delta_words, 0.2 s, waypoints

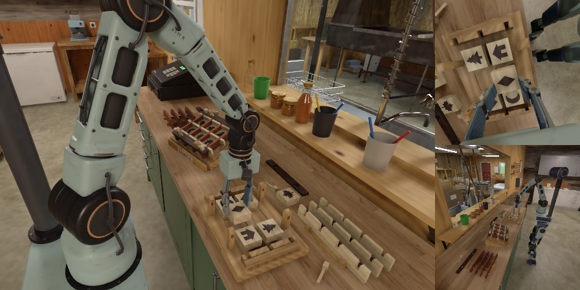R 68 550 618, 0 100 0, -92 0 -40, 57. Base. Camera 650, 1 49 87, 100 -2 0

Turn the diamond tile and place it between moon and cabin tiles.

R down 26 tipaway 0 close 9 B500500500
